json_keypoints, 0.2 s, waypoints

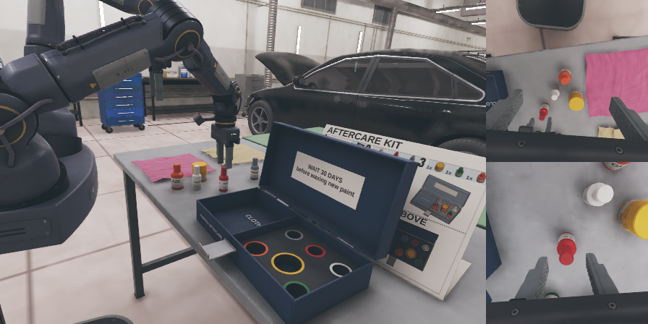R 550 69 99, 0 0 -100, -14 99 0, 47. L 355 137 311, 0 0 -100, 0 100 0, 110. Base. Camera 247 -770 403, 38 87 -32, 92 -39 4
{"right": {"points": [550.1, 69.4, 219.4, 555.0, 35.5, 99.5, 545.4, 102.1, 99.2]}, "left": {"points": [355.5, 137.5, 430.7, 355.5, 202.2, 310.5, 355.5, 72.2, 310.8]}, "base": [0.0, 0.0, 0.000]}

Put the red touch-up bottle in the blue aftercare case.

{"right": {"points": [550.9, 67.7, 198.7, 555.9, 34.7, 78.6, 545.8, 101.2, 78.8]}}
